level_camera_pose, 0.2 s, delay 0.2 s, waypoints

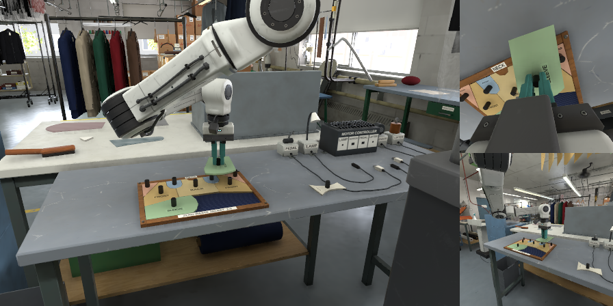R -35 358 943, 0 100 1, 100 0 7, 14. Base. Camera 1295, 0 33 94, 100 -1 0
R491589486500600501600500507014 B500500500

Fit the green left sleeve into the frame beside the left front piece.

R493589473500600501591500458000 B500500501
